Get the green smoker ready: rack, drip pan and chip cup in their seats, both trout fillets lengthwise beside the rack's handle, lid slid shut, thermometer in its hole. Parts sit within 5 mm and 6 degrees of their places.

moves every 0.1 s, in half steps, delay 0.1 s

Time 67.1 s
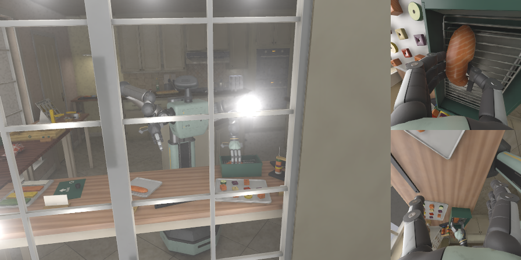C516 R439633634523597506476500597126t500425645i523574647m500574647r477574647e375551693 L558675654500594466500534594036t500527646i523474648m500474647r477475647e602579733

Lt500501500m500499500r500499500
Lt500502500i500497500m500497500r500497500
Li500497500m500497500r500497500
Lt500501499
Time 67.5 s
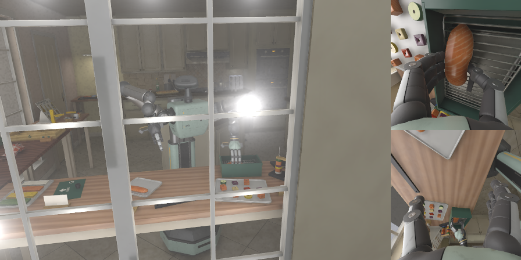C516 R439633634523597506476500597126t500425645i523574647m500574647r477574647e375551693 L558675654500594466500534594043t500531646i523471647m500471647r477472647e602579733

Li500499499m500499499
Lt500499499
Li500502499r500502499
Lt500496499i500502500m500502500
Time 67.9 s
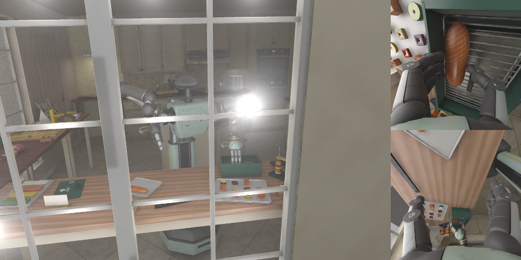C516 R439633634523597506476500597126t500425645i523574647m500574647r477574647e375551693 L558675654500594466500534594045t500532645i523470646m500469646r477470647e602579733

L499496503502500499500t500499500i500501500m500501500r500501500
L499490503507500500500t500496500i500504500m500504500r500504500
L498486501514500500500t500493500i500507500m500507500r500508500
L499486498519502500500t500490500i500510500m500510500r500511500
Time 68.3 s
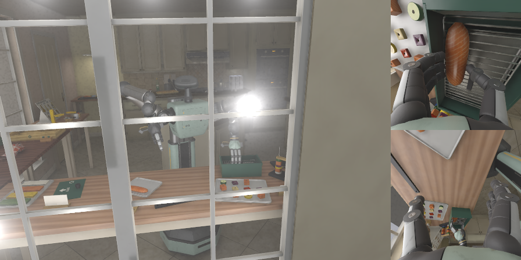C516 R439633634523597506476500597126t500425645i523574647m500574647r477574647e375551693 L558674654500595470500530595040t500529645i523472646m500471646r477472646e601578732

L500490496522506501500t500488500i500511500m500511500r500511500
L499494494523508500500t500498500i500501500m500501500r500500501
L497498495521506499500t500494498i500503499m500502499r500502499
L495502496514504500500t500499500i500501500m500501500r500501500
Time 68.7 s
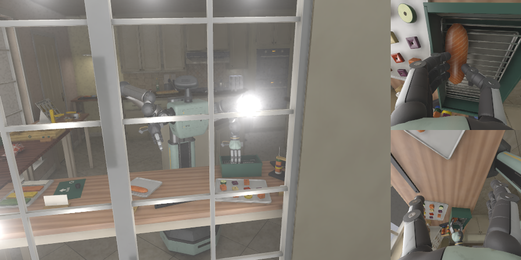C516 R439633633523597506476500597126t500425645i523574647m500574647r477574647e375551693 L557673653499599486504514599023t500520645i523481646m500480646r477481647e595576726

L499508498507502500500t500496500i500504500m500504500r500505500
L501512502i500504501m500503501
L500516504m500503501
Li500501500m500500501r500501500
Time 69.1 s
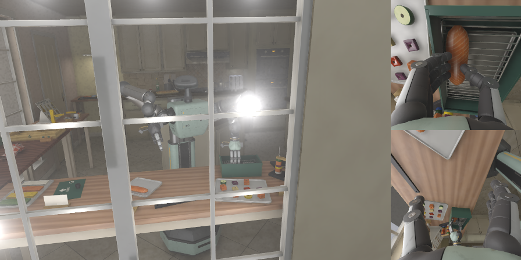C516 R439633634523597506476500597126t500425645i523574647m500574647r477574647e375551693 L557673652500599489505511599017t500517644i523484647m500483646r477484647e591576722

L509516506t500493498i500503499m500504499r500505499
L519516507506494501500t500488496i500506498m500507498r500508498
L533516508506490501500t500488496i500506498
L536508505503488501500t500504502i500499501m500500501r500498501
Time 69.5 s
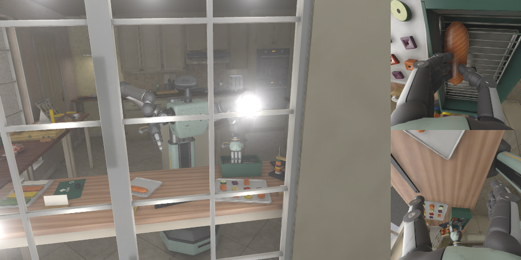C516 R439633634523597506476500597126t500425645i523574647m500574647r477574647e376551692 L559674653500600490503510599005t500510643i523489645m500487645r477489645e592577723

L536502508500488500500t500509503i500495502m500497502e508500509
L531502509500488500500t500511504r500495502
L523504507t500509503i500495502
L512504504500496500500t500507502i500498501m500499500r500499500
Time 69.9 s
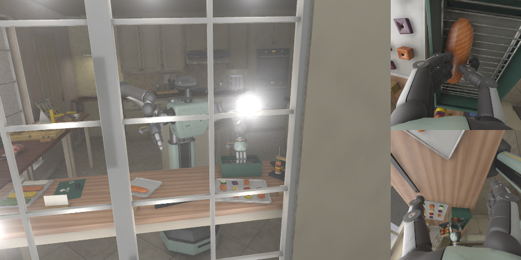C516 R439633634523597506476500597126t500425645i523574647m500574647r477574647e376551693 L566674653500600491494509599011t500515644i523486646m500486647r477486647e594578725

L507504503
Li500499500m500499500
Lt500500501
Lt500497499
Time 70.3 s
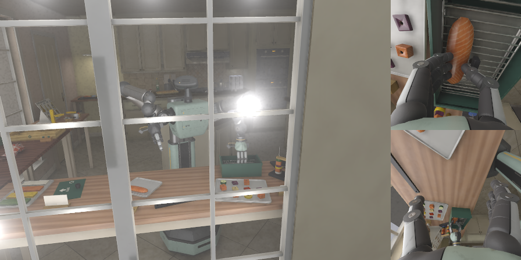C516 R439633634523597506476500597126t500425645i523574647m500574647r477574647e376551693 L567675653500600491494509599017t500520646i523486646m500485647r477485647e595578726

Lt500496499
L500498504502502499500t500496499
L498488504502504499500t500495499m500501500
L491490501499508498500t500497499
